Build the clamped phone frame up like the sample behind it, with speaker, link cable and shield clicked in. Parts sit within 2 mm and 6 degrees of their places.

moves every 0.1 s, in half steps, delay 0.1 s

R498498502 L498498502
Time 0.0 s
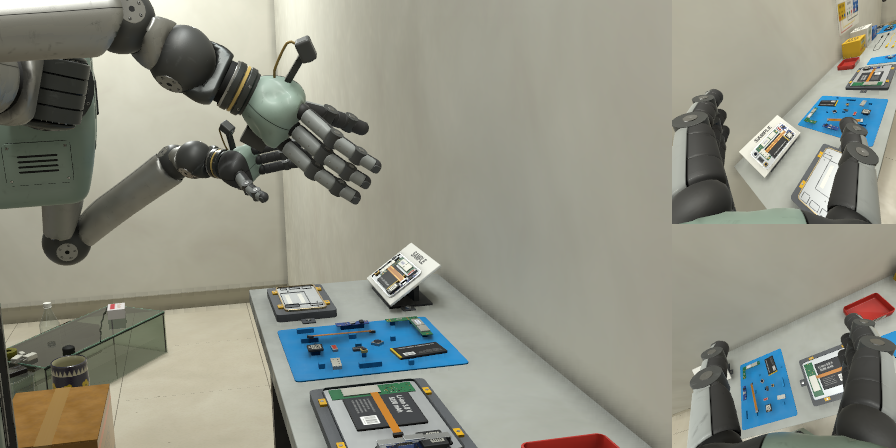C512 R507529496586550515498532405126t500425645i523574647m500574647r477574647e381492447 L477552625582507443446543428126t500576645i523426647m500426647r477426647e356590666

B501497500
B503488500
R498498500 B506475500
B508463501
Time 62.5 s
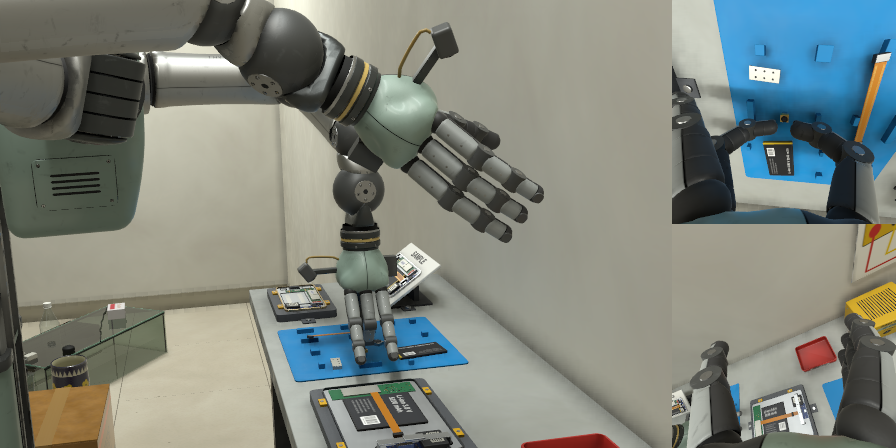C512 R539529441585550515498532405126t500425645i523574647m500574647r477574647e413493391 L510607542502600494484506599013t500516629i523402633m500486631r477399631e484509611

L498510500500498498500
L498508500
L498506500500500498500i500496496
hold
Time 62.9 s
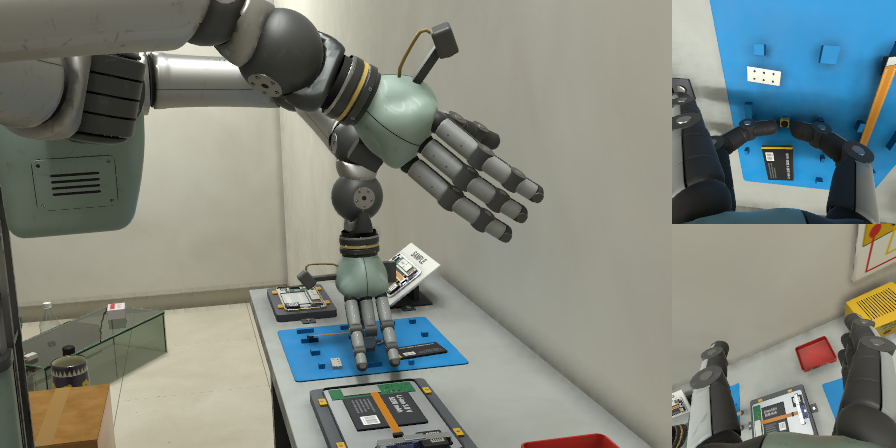C512 R539529441585550515498532405126t500425645i523574647m500574647r477574647e413493391 L510609542503600494483507598013t500516629i523402633m500486631r477399631e484511611

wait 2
Lt500497500i500495496m500503500r500498498
Lt500495500m500505500
Lm500505500
Lt500496500m500506500r500498498
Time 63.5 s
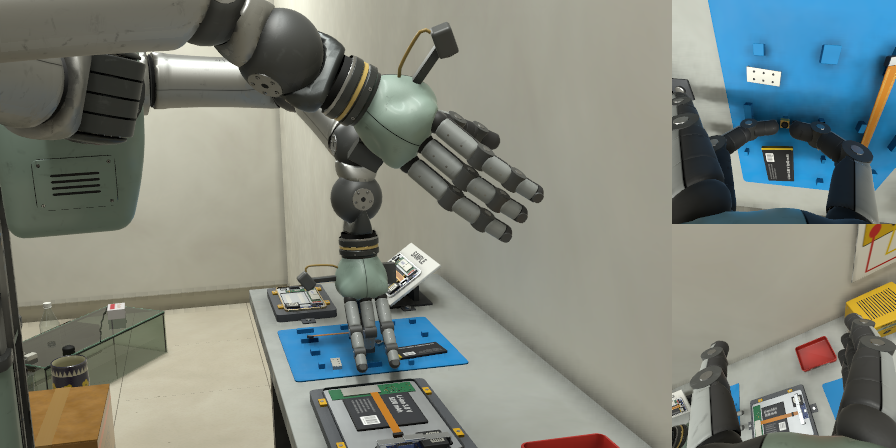C512 R539529441585550515498532405126t500425645i523574647m500574647r477574647e413493391 L510609542504600494483507598010t500515629i523401633m500487631r477399631e484511611

Lt500496500m500506500
Lt500500499m500502498r500498498
Lt500498497i500502501m500505496r500501500
Li500504503r500503502
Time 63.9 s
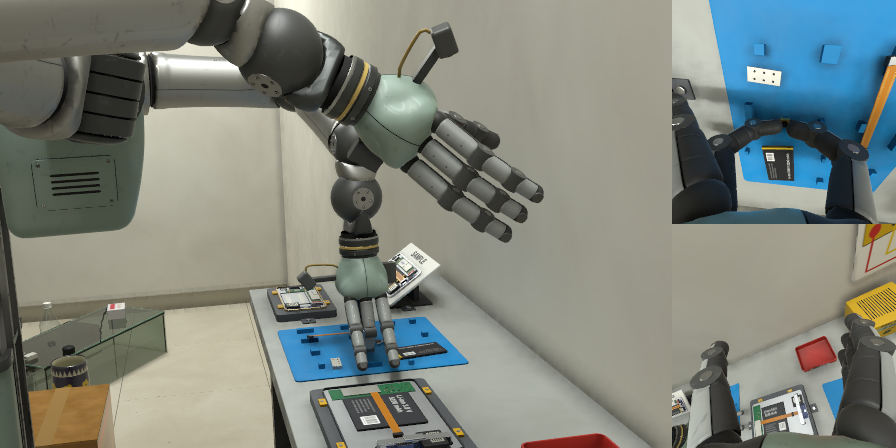C512 R539529441585550515498532405126t500425645i523574647m500574647r477574647e413493391 L510609542504600494483507598004t500512630i523398630m500491632r477400631e484511611

Lt500496498i500505504m500505497r500503503
Li500503502r500501501
hold
Li500499499r500501501
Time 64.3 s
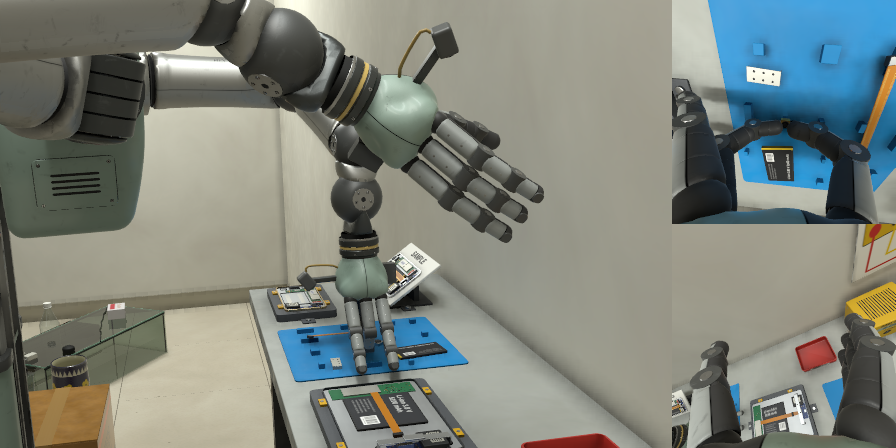C512 R539529441585550515498532405126t500425645i523574647m500574647r477574647e413493391 L510609542504600494483507598004t500512629i523407637m500491631r477405636e484511611

hold
L498496502
L498488502
L492480512498500494500
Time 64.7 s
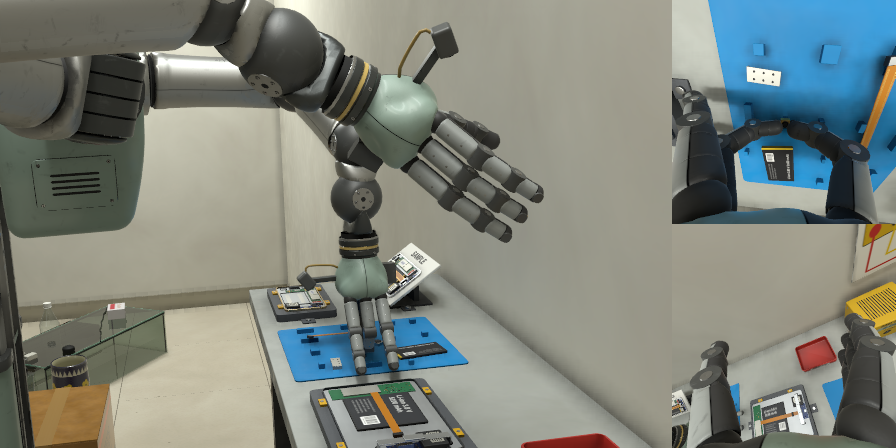C512 R539529441585550515498532405126t500425645i523574647m500574647r477574647e413493391 L510609542504600494483507598004t500512630i523410639m500491631r477406636e484511611

L481476537497500482500
L470478565495500472500
L461480583497498468500
L455484592499498468500e449486596
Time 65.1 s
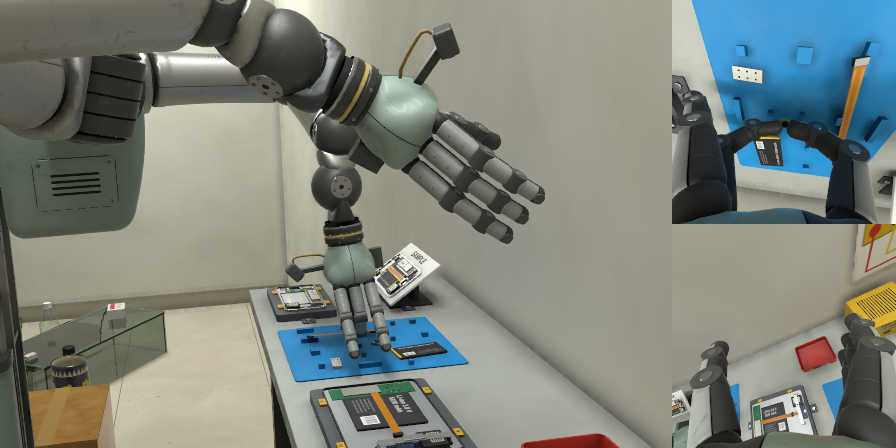C512 R539529441585550515498532405126t500425645i523574647m500574647r477574647e413493391 L508605549515598492484511598004t500512630i523410639m500491631r477406636e480509623

L455488592501498470500e445488590
L457490593505498476500e443494582
L457494593509500482500e443494572
L457496595512500488500
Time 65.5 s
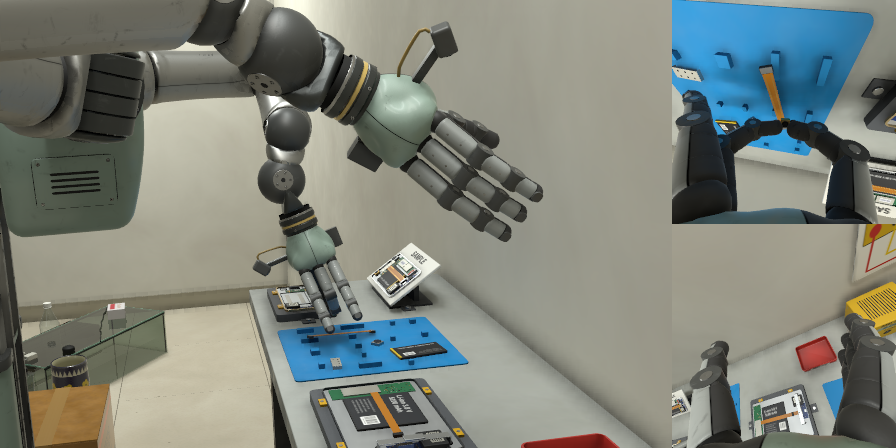C512 R539528441585550515498532405126t500425645i523574647m500574647r477574647e413492391 L499602570537593493486513598004t500512630i523410639m500491631r477406636e467507643

L457496597512498494500
L459496597512498502500
L459498599512498510500
L459500597509498516500e422484553
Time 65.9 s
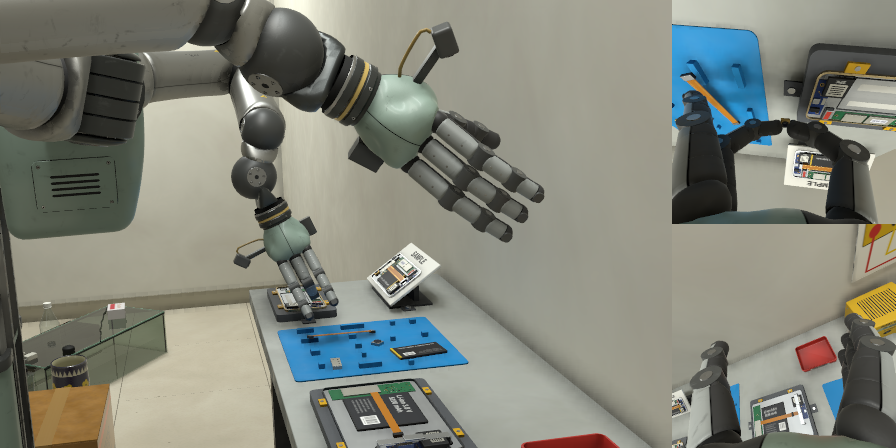C512 R539529441585550515498532405126t500425645i523574647m500574647r477574647e413493391 L490601591541591501485505599004t500512630i523410639m500491631r477406636e452505658

L459502597505498522500e414482549
L463502593501500528500
L465504591495500532500
L469506583491500532500
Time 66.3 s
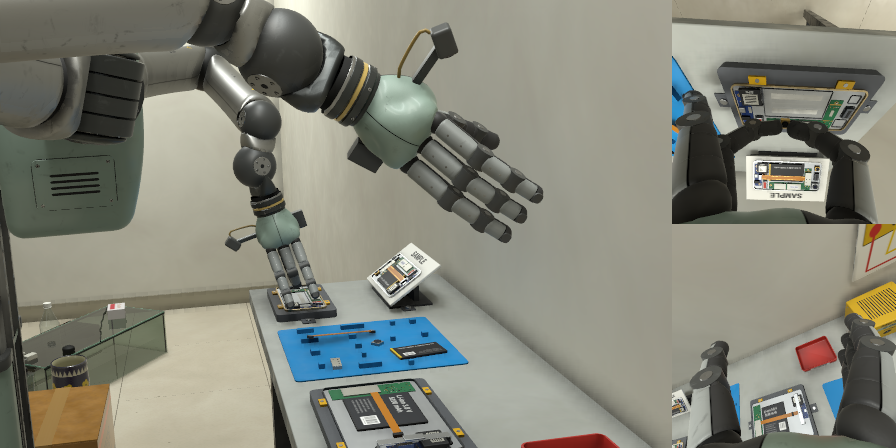C512 R539529441585550515498532405126t500425645i523574647m500574647r477574647e413493391 L481602612526596506484498599004t500512630i523410639m500491631r477406636e433503668

L474510567489500530500
L480512551489502524500
L489514530494500514500
L494512514496500506500
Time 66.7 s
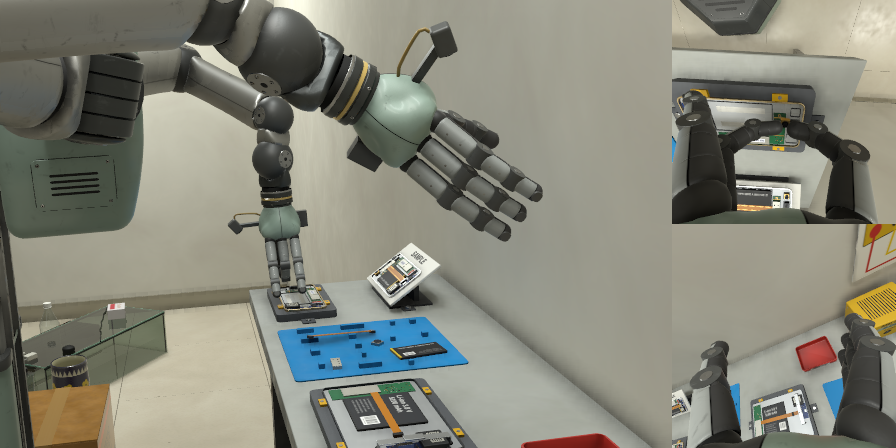C512 R539528442585550515498532405126t500425645i523574647m500574647r477574647e413493391 L475604627505600498485503599004t500512630i523410639m500491631r477406636e420503672

hold
hold
L498500500
hold
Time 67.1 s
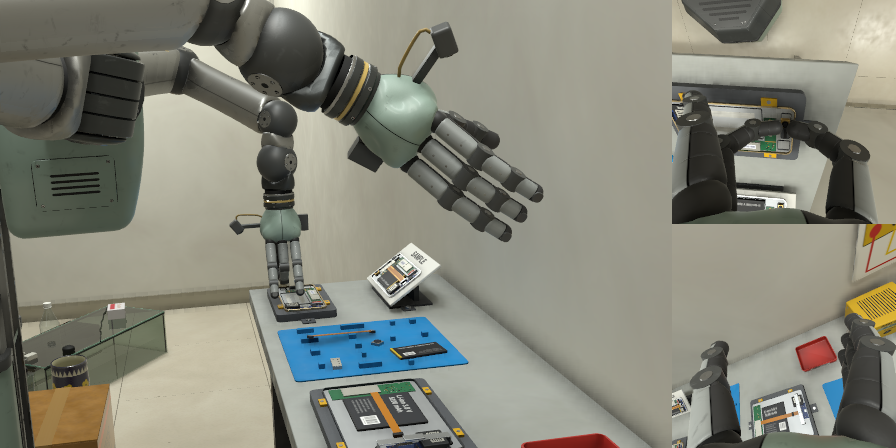C512 R539529442585550515498532405126t500425645i523574647m500574647r477574647e413493391 L474606629502600496485505599004t500512630i523410639m500491631r477406636e419504673

L498502500502500500500
L498504500504498500500
L498508502
L498510500
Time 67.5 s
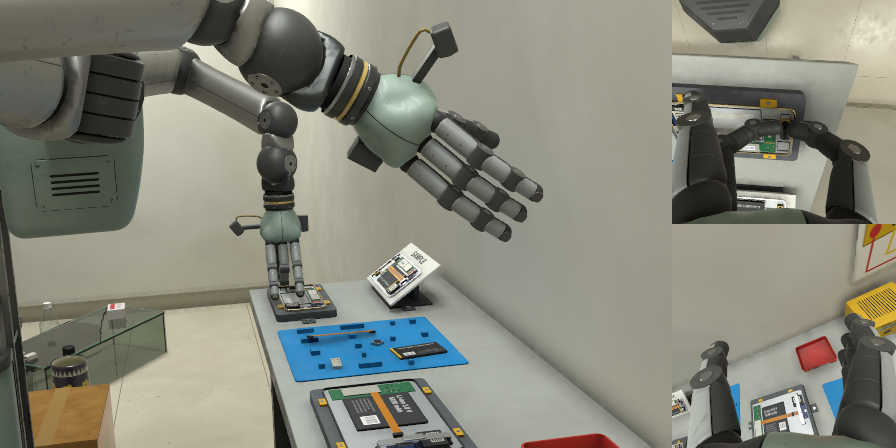C512 R539528442585550515498532405126t500425645i523574647m500574647r477574647e413493391 L474606629502600497485504599004t500512630i523410639m500491631r477406636e421504672

L498508500
Lt500496497m500505498
hold
L498500500
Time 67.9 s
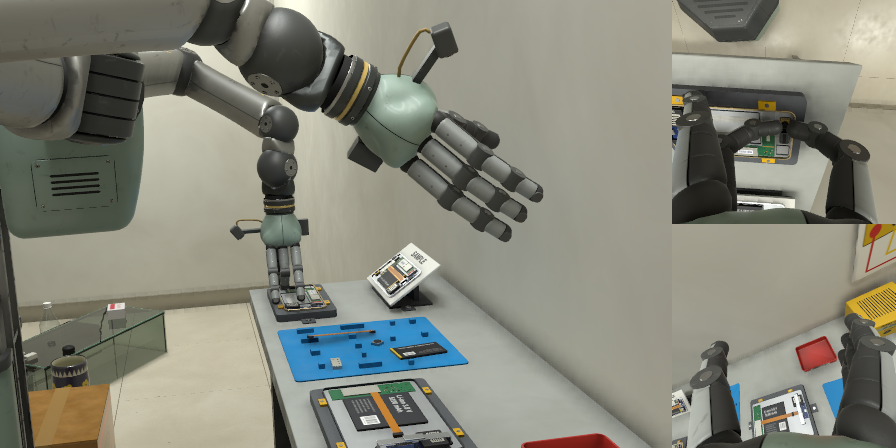C512 R539529442585550515498532405126t500425645i523574647m500574647r477574647e413493391 L474608629502600497484503599004t500512629i523410639m500491631r477406636e421505672

hold
hold
Lm500504499
Lt500498499i500498499m500502499
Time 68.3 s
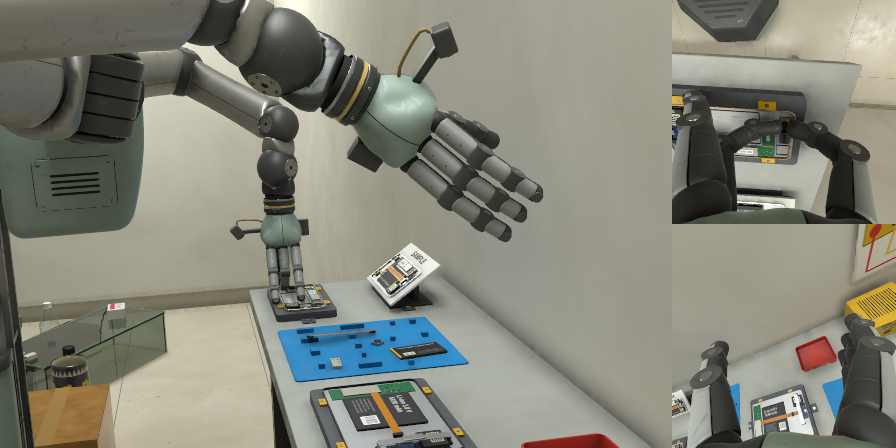C512 R539529442585550515498532405126t500425645i523574647m500574647r477574647e413493391 L474608629502600497484503599004t500512629i523410639m500491631r477406636e421505672

Lt500501500i500499500m500500499
Lm500499500
hold
Lt500502500m500498500
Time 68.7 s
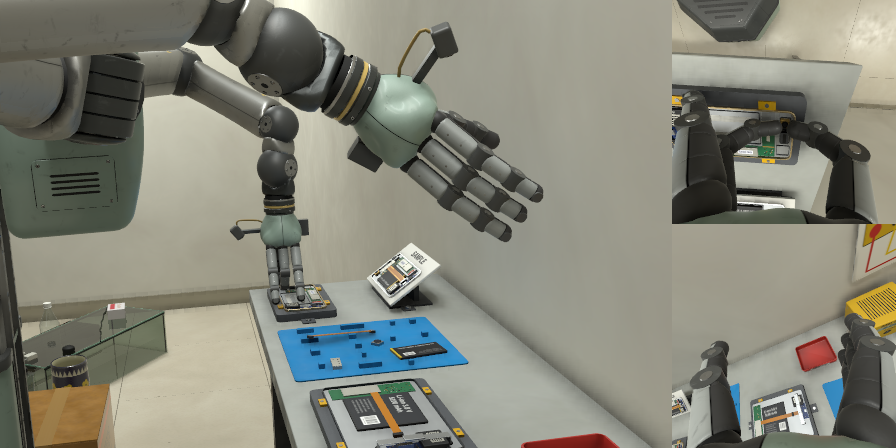C512 R539529442585550515498532405126t500425645i523574647m500574647r477574647e413493391 L474608629502600497484503599005t500512629i523410639m500490631r477406636e421505672

Lt500503500m500497500
Lt500504500
Lt500502500
hold
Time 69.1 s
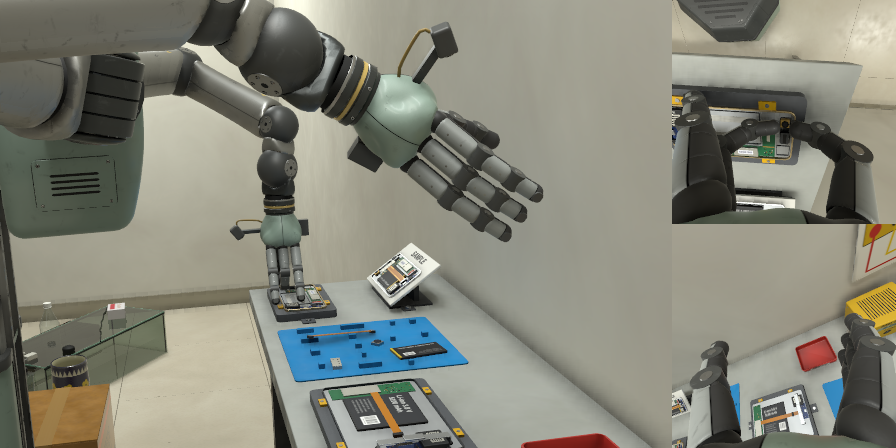C512 R539529442585550515498532405126t500425645i523574647m500574647r477574647e413493391 L474608629502600497484503599011t500516629i523410640m500487631r477406636e421505672

hold
L498490500t500502500m500498500e500492500
L498482498502502498500t500504500i500497498m500495500r500496497e500486500
L507480482506506488500t500503500i500490493r500494495
L515482465513510478500i500492494
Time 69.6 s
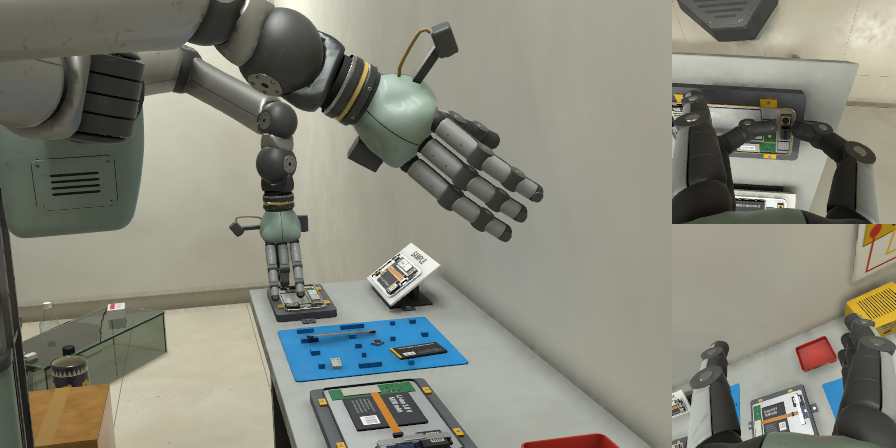C512 R539529442585550515498532405126t500425645i523574647m500574647r477574647e413493391 L474606629502600498485503599014t500517629i523410640m500485631r477405636e421503672

L522482451515514475500i500495496r500496496
L526486445513518472500i500496497r500496496
L528488441511520470500i500496497
L530490437511520470500r500495496e563502476
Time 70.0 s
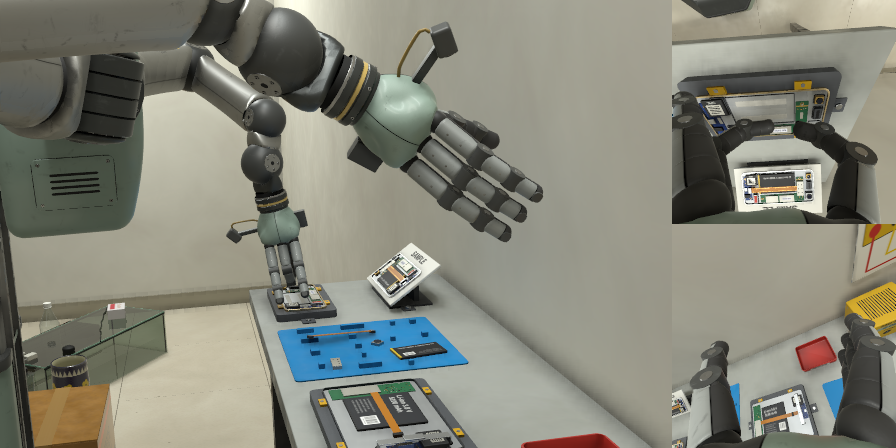C512 R539529441585550515498532405126t500425645i523574647m500574647r477574647e413493391 L479603619520598506495495600019t500519629i523404635m500482631r477402634e427503670

L537492427509522472500i500496496e573502469
Re500498498 L541494421505526474500i500496496r500497497e573508463
L545498416503528480500r500497497e574510457
L547498412500530488500r500497497e572510452
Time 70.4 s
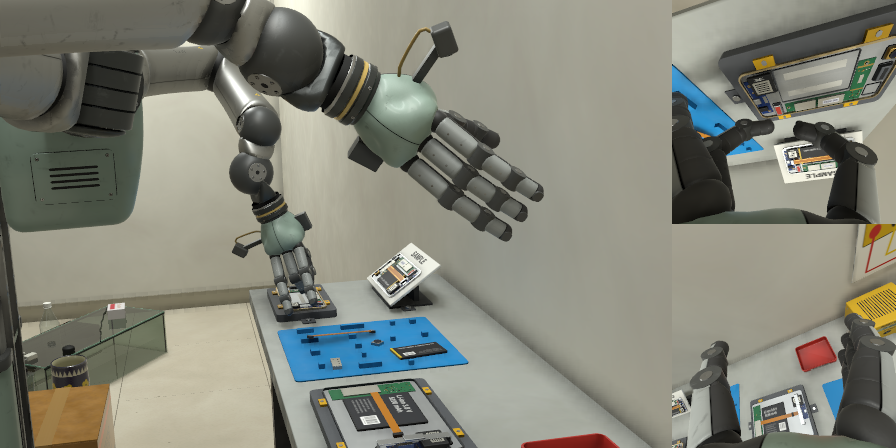C512 R539529441585550515498532405126t500425645i523574647m500574647r477574647e413491391 L489602601543590507512487598019t500519629i523399630m500482631r477400632e442504664

L551494410500532498500r500497498e570502446
L549500412502530506500e572500438
Re502496500 L549498416502528514500r500497497e570490432
L547502418503528522500r500498498
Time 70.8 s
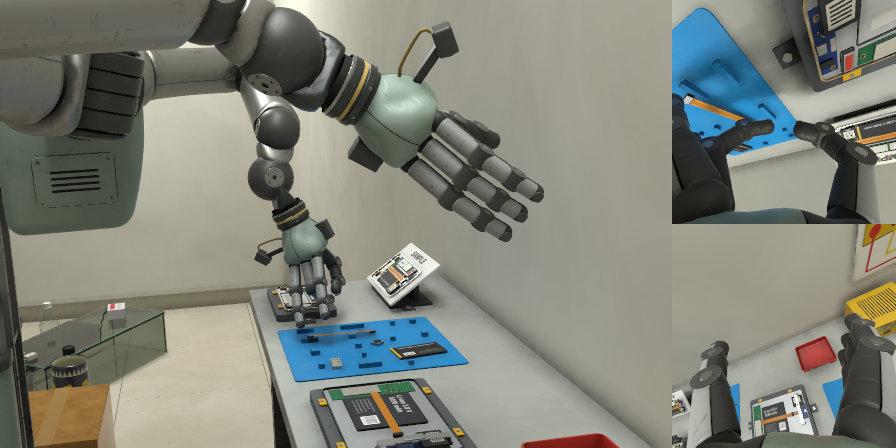C512 R539528441585550515498532405126t500425645i523574647m500574647r477574647e413492391 L501601581543590498534486593019t500519629i523398629m500482631r477399631e459504652

L543504427505524526500
L538502437507522528500
L534506443507520530500
L530508451509516530500
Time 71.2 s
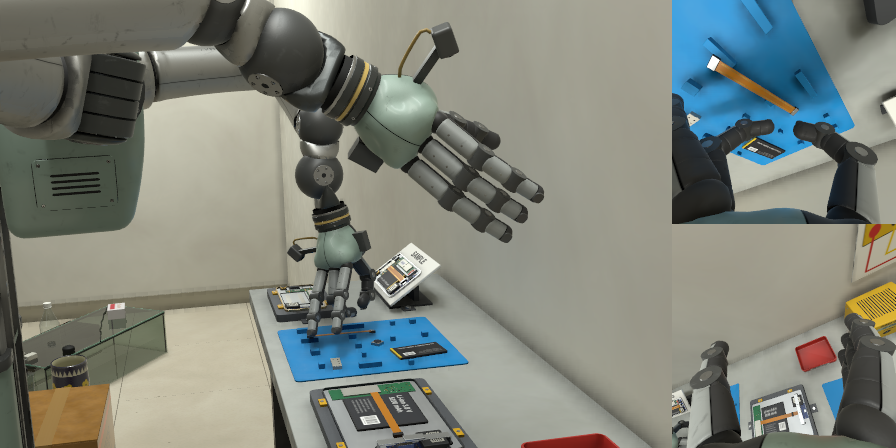C512 R539529441585550515498532405126t500425645i523574647m500574647r477574647e413492391 L510602565522597496553491584019t500519629i523398629m500482631r477397629e473503635

L523510459509514528500
L519512467507510522500
L511514478504506514500
L502514490502504508500
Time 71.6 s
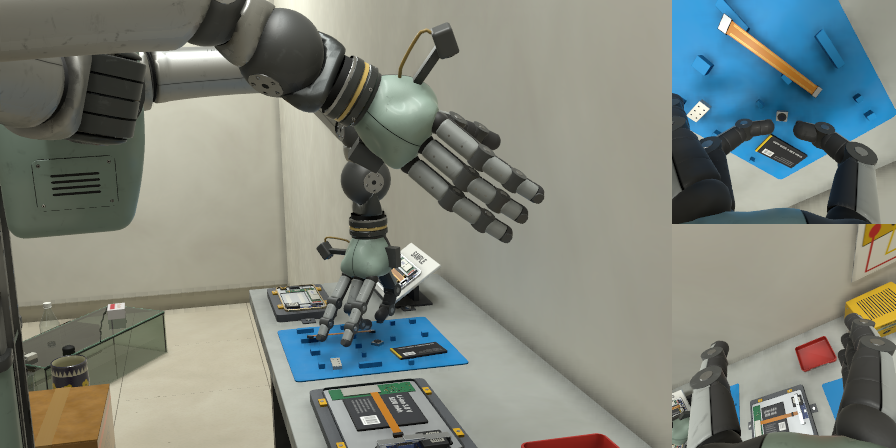C512 R539529441585550515498532405126t500425645i523574647m500574647r477574647e413492391 L515605556503600501562497579019t500519629i523398629m500482631r477397629e482504617

L500508498
hold
L498500500500500500500
hold
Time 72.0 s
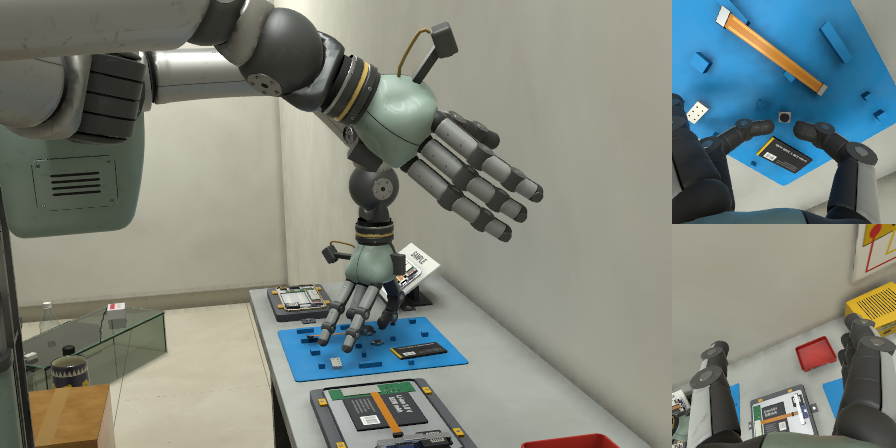C512 R539529442585550515498532405126t500425645i523574647m500574647r477574647e413492391 L516607556500600502563499578019t500519629i523398629m500482631r477397629e483505614

hold
L498498502
L498502502
L498508502
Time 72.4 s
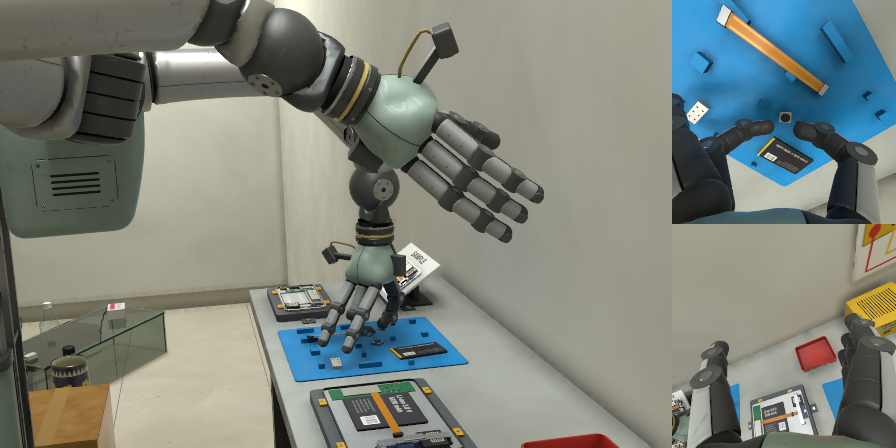C512 R539529441585550515498532405126t500425645i523574647m500574647r477574647e413492391 L515607555500600502563499578019t500519629i523398629m500482631r477397629e483505613

L498510502498500498500
L498510502e500500500
L496510502498500498500
L496510502
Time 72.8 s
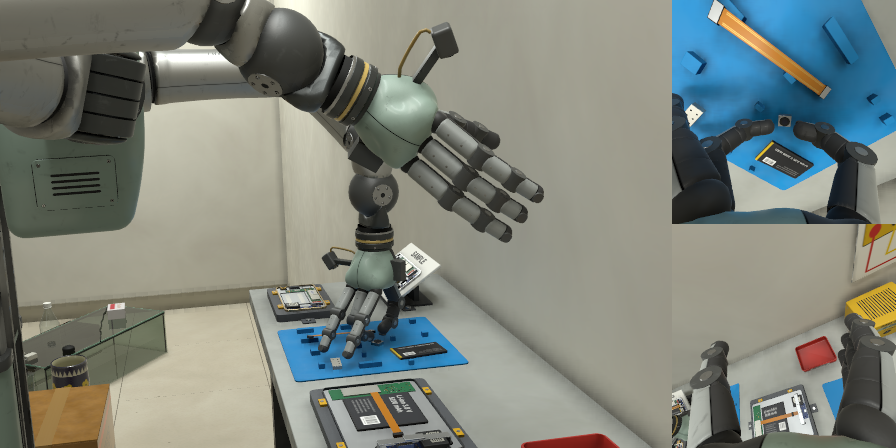C512 R539529441585550515498532405126t500425645i523574647m500574647r477574647e413492391 L516609556501600501563499578019t500519629i523398629m500482631r477397629e483506614

L498508502
L498504502
L498502500
hold
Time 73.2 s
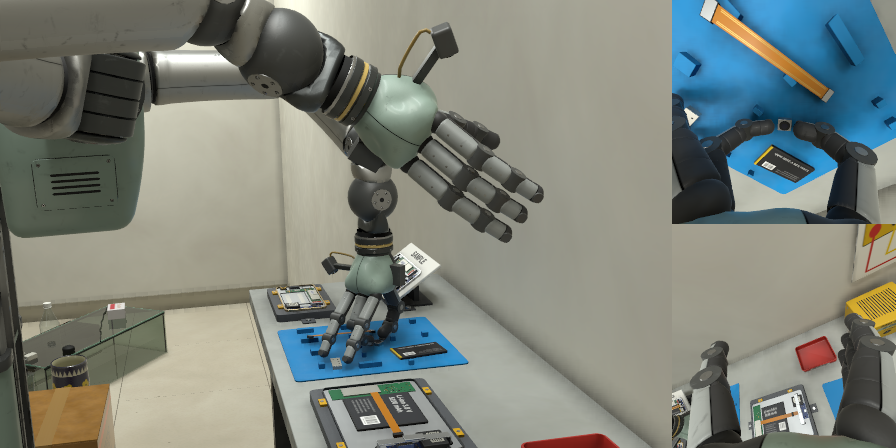C512 R539529441585550515498532405126t500425645i523574647m500574647r477574647e413492391 L516611556501600500563499578019t500519629i523398629m500482631r477397629e483507614

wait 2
Lt500497500m500504500
Lt500495500m500506500
hold
Lt500496500m500506499
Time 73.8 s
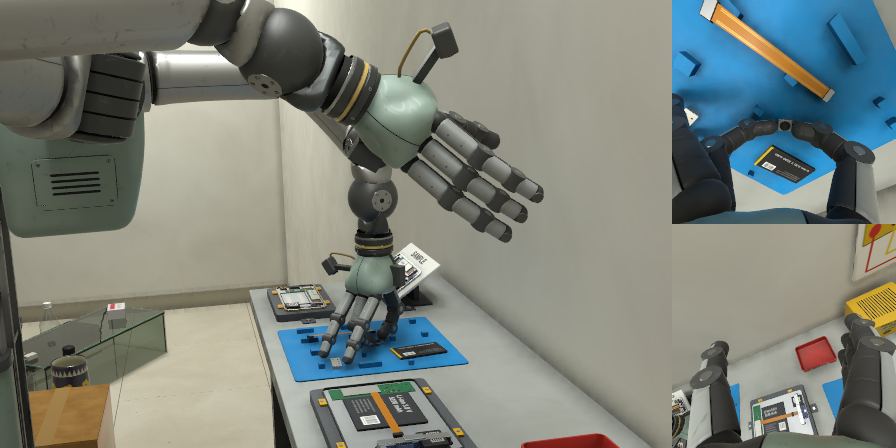C512 R539529441585550515498532405126t500425645i523574647m500574647r477574647e413492391 L516611556501600500563499578012t500516629i523398629m500486631r477397629e483507614

Lt500497500m500506499
Lt500501500m500502499
Lt500499498i500503503m500504497r500503503
Li500505504m500504497r500506505
Lt500497498i500506505m500505498r500506505
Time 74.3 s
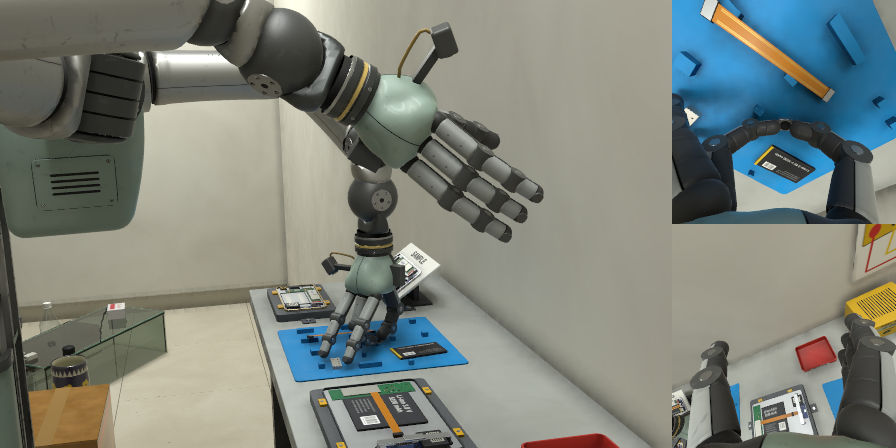C512 R539529441585550515498532405126t500425645i523574647m500574647r477574647e413492391 L516611556502600500563499578009t500515630i523398629m500489631r477398629e483507614

Li500506505r500506505
Li500506505r500506505
Li500507505m500504498
Lr500502501
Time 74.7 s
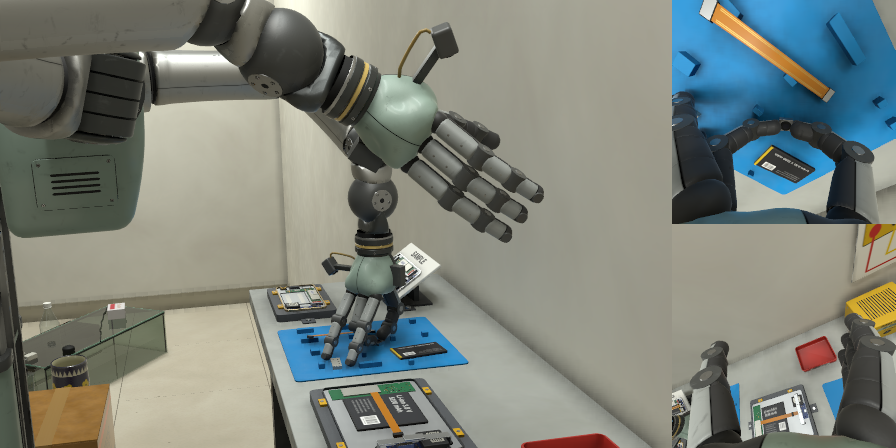C512 R539529441585550515498532405126t500425645i523574647m500574647r477574647e413492391 L516611556501600500563499578009t500516629i523405635m500489631r477404635e483507614

L498494502
L498484502i500505503
L494470510500502494500
L485454525497506484500i500504502
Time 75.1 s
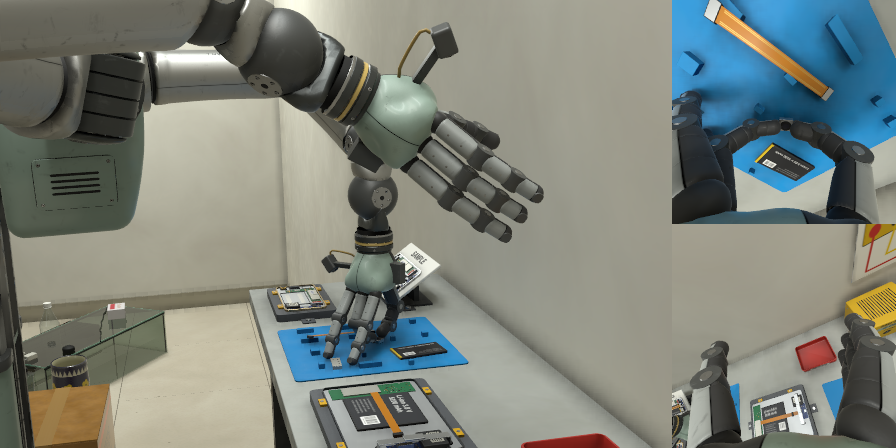C512 R539529441585550515498532405126t500425645i523574647m500574647r477574647e413492391 L516610556501600500563499578009t500516629i523410638m500489631r477410639e483506614

L478450545495510476500
L472458561495514470500
L468466569499518466500
L463474575503520466500
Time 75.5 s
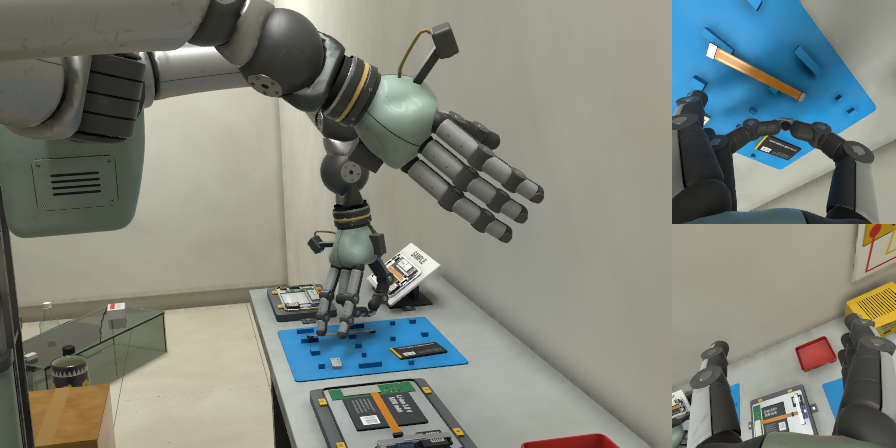C512 R539529441585550515498532405126t500425645i523574647m500574647r477574647e413492391 L512600564518598497567490573009t500516629i523414640m500489631r477411640e476500630

L461480581507520472500e439482578
L459484591513522476500e429482580
L457486599519524483500e427488572
L454490600520524493500e424490565
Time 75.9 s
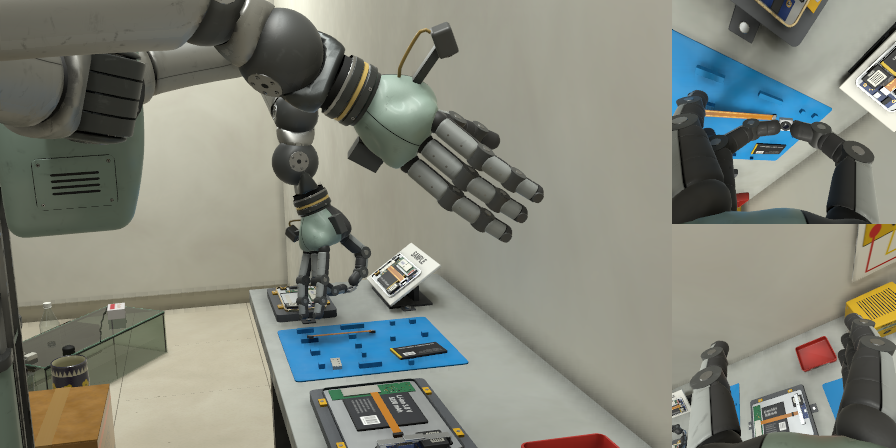C512 R539529441585550515498532405126t500425645i523574647m500574647r477574647e413492391 L505596582538592498574471561009t500516629i523414640m500489631r477411640e462496648

L457494599522522503500
L459500599520522513500
L463504595517522521500
L465506589511522528500
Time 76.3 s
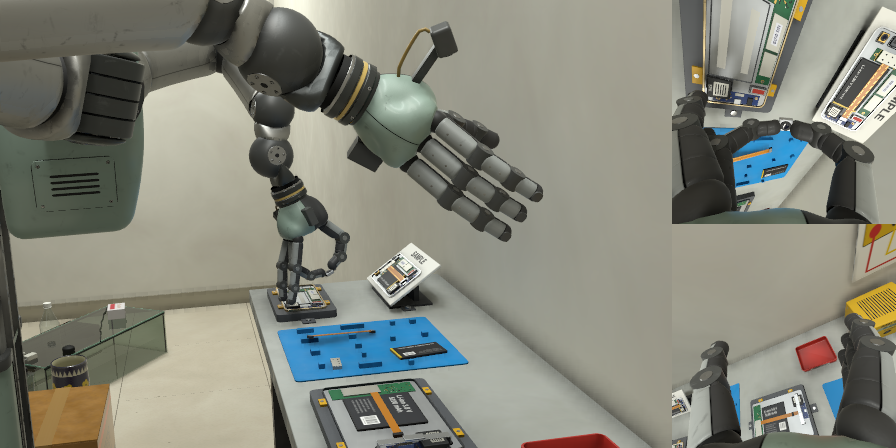C512 R539528441585550515498532405126t500425645i523574647m500574647r477574647e413493391 L495594604538592506583463542009t500516629i523414640m500489631r477411640e444494662

L467510581505520532500e449494524
L471514575501518532500e459508521
L476522565497516530500e473522515
L478532555493514528500
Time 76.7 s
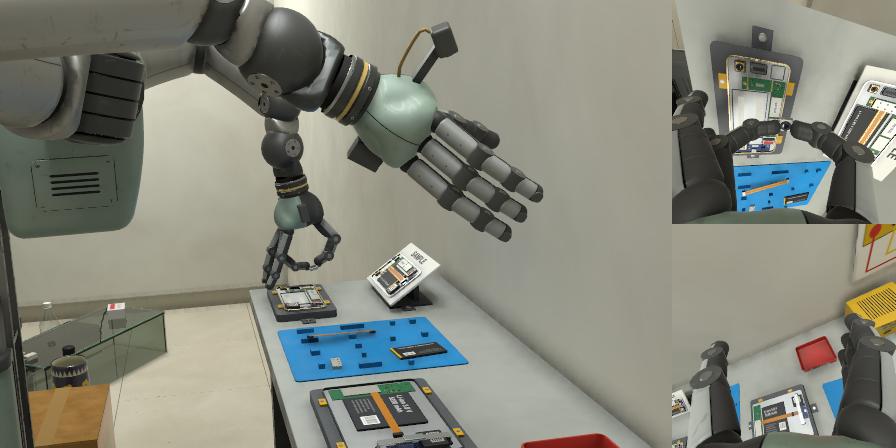C512 R539529441585550515498532405126t500425645i523574647m500574647r477574647e413492391 L488597622517598506595482526009t500516629i523414640m500489631r477411640e432495668

L485536539493510522500
L491532522496506512500
L496520506
L498508500
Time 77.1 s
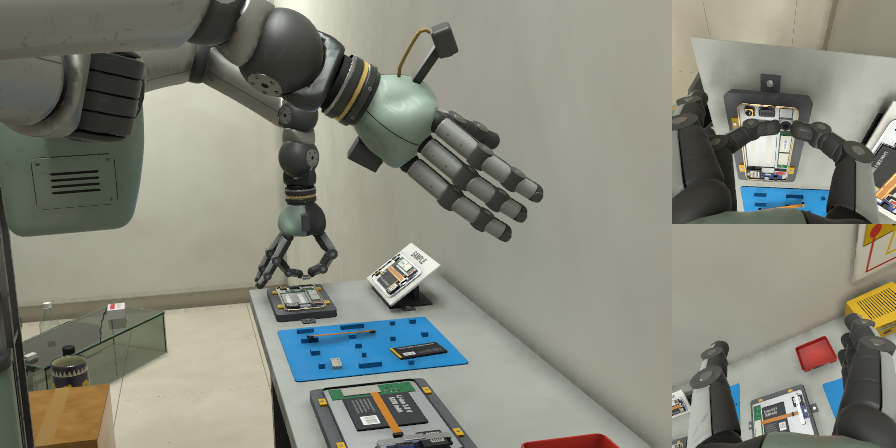C512 R539529442585550515498532405126t500425645i523574647m500574647r477574647e413492391 L485604631501600501598498519009t500516629i523414640m500489631r477411640e430499669

L498502500
hold
hold
hold
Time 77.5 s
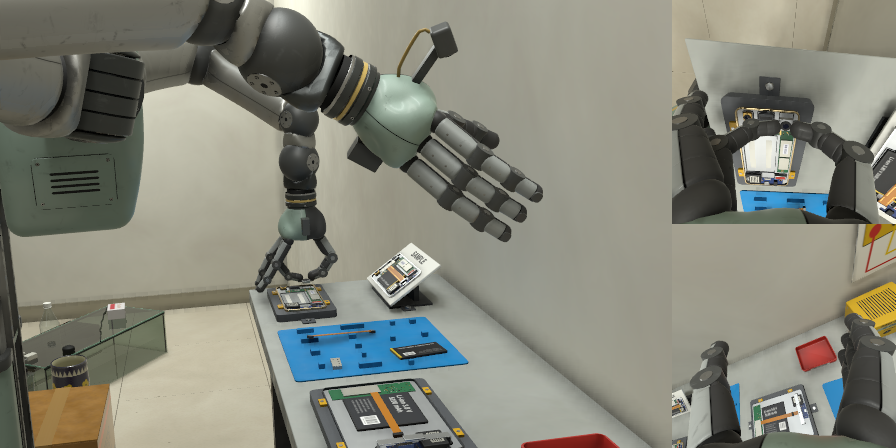C512 R539529441585550515498532405126t500425645i523574647m500574647r477574647e413492391 L484606631502600501598498519009t500516629i523414640m500489631r477411640e431499669

hold
hold
L500498498
hold
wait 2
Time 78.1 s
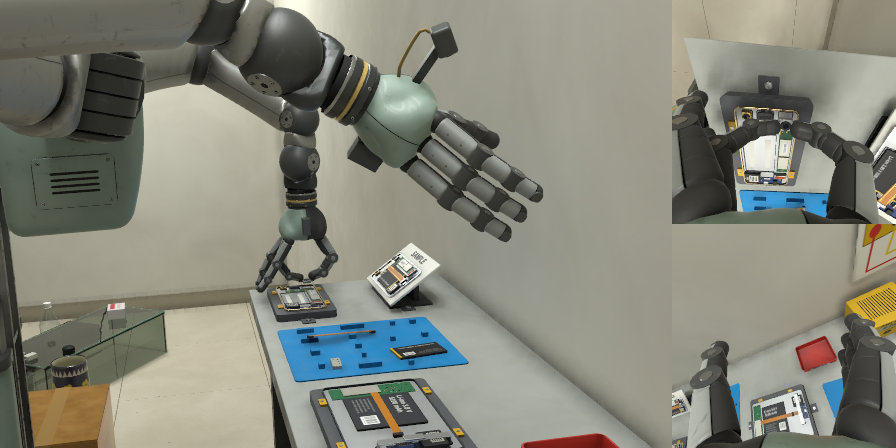C512 R539529442585550515498532405126t500425645i523574647m500574647r477574647e413492391 L485605631502600501598498519009t500516629i523414640m500489631r477411640e431499669

L496502502
L496506502500502500500
L498508502
L498508502
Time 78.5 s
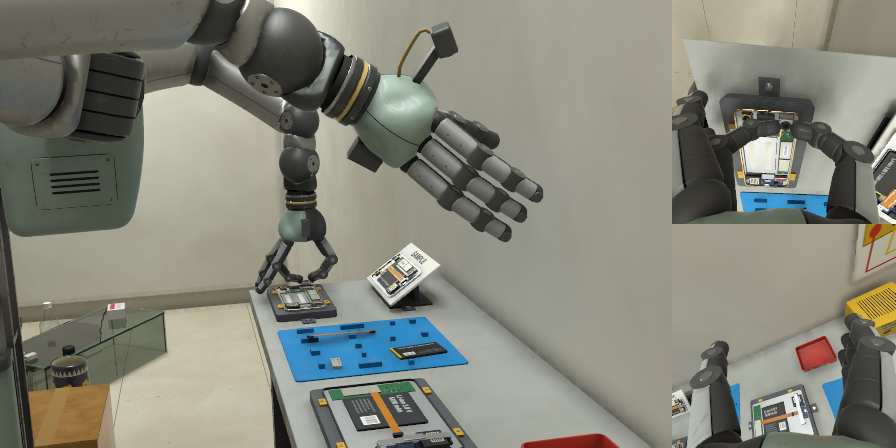C512 R539529442585550515498532405126t500425645i523574647m500574647r477574647e413492391 L485607631501600501598498518009t500516629i523414640m500489631r477411640e431500669

L498506500
hold
hold
hold
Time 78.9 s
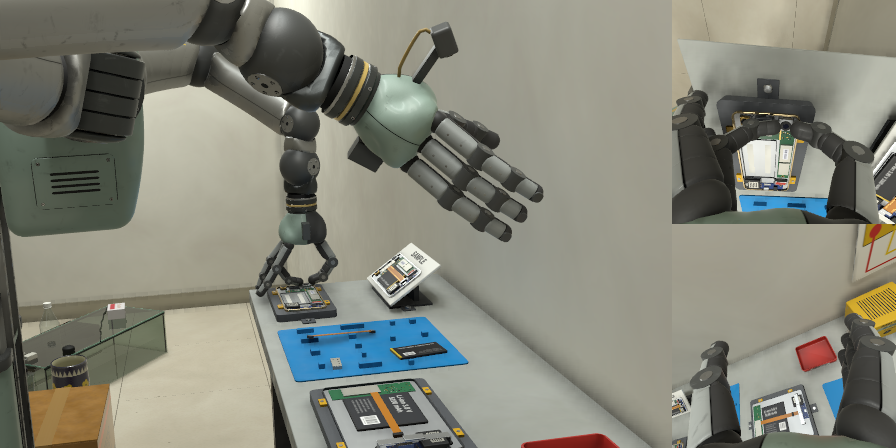C512 R539529442585550515498532405126t500425645i523574647m500574647r477574647e413492391 L485608631501600501598498518009t500516629i523414640m500489631r477411640e431500669

Lm500503499r500496497
Lt500499500m500501500r500499499
Lt500501500m500499500r500499500
hold
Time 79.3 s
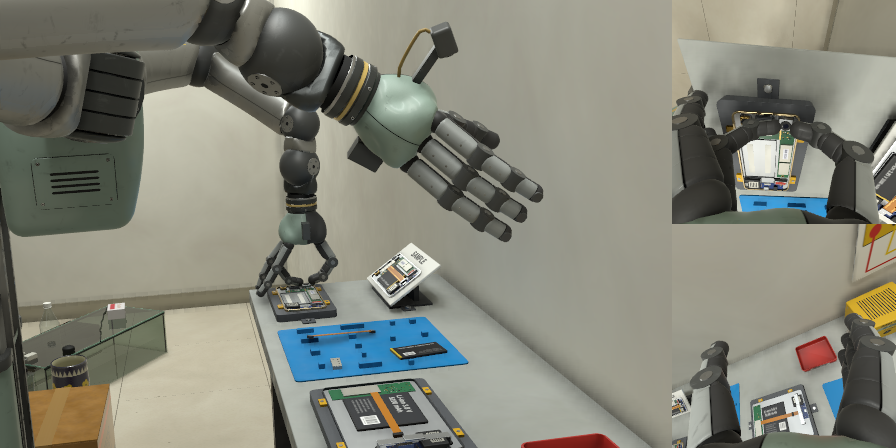C512 R539529442585550515498532405126t500425645i523574647m500574647r477574647e413492391 L485608631501600501598498518009t500516629i523414640m500489631r477412641e431500669

Lt500502500m500498500
Lt500503500i500493496m500495500r500494495
Lt500502500r500494496
Lt500501500
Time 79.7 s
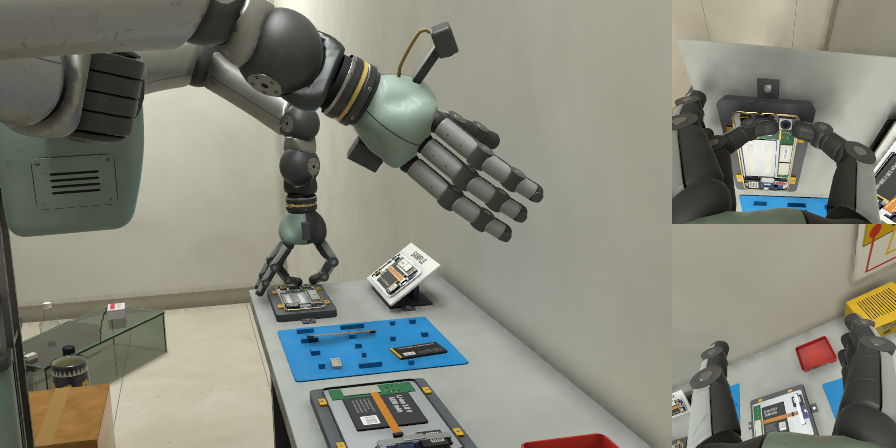C512 R539529442585550515498532405126t500425645i523574647m500574647r477574647e413492391 L485608631501600501598498518014t500518629i523410639m500486631r477409638e431500669

Lr500498499
Li500499499
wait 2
L498486500t500503500i500497498m500497500r500498498
L500470496502502498500t500506500i500494496m500493500r500495496
